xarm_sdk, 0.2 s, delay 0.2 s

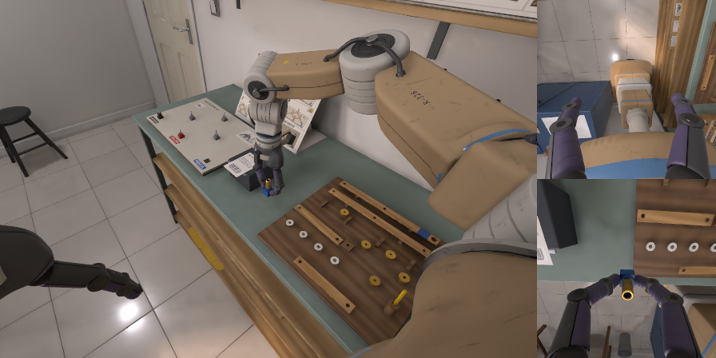R 474 -387 140, 0 1 -100, -100 0 0, 17, tips 0 -16 146, 0 17 146. L 283 48 351, -1 0 -100, 0 -100 0, 126, tips 0 75 146, 0 -74 147. Base. Head -40 42. Camera 81 -56 639, 57 -48 -67, -64 -77 0
right.set_servo_cartesian([474.3, -386.8, 139.9, 179.8, 0.6, -90.1])
right.set_gripper_position(113)
right.move_thumb(0.0, -15.9, 146.0)
right.move_index(0.0, 17.4, 146.4)
left.set_servo_cartesian([282.8, 48.1, 350.6, -179.8, 0.5, 0.1])
left.set_gripper_position(850)
left.move_thumb(0.0, 74.5, 146.0)
left.move_index(0.0, -74.0, 146.6)
base.move(0.0, 0.0, 0.0)
head.move(-40.1, 42.1)

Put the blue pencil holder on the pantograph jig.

right.set_servo_cartesian([473.7, -386.5, 140.3, 179.8, 0.6, -90.1])
right.set_gripper_position(13)
right.move_thumb(0.0, -5.4, 142.1)
right.move_index(0.0, 2.5, 140.5)
left.set_servo_cartesian([282.1, 48.4, 350.8, -179.8, 0.4, 0.1])
base.move(69.9, 0.9, 0.0)
head.move(-40.0, 42.1)
